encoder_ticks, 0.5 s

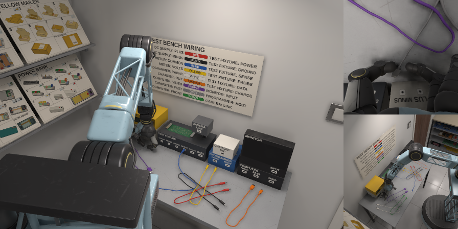R joints -4 68 3 84 -1 27 -61, 799 83 3, 3 4 -100, 40 91 5, 21, tips 0 -23 157, 30 125 157, 0 22 160, -30 125 157. Torso joints 677. Base. Camera -402 -237 975, 85 12 -52, 15 -99 2
2006,2821,2079,3001,2042,2351,1354,21,0,-23,157,30,125,157,0,22,160,-30,125,157,677,0,0,2048

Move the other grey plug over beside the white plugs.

2008,2824,2080,2995,2041,2354,1352,14,0,-20,158,30,125,157,0,16,160,-30,125,157,677,0,0,2048
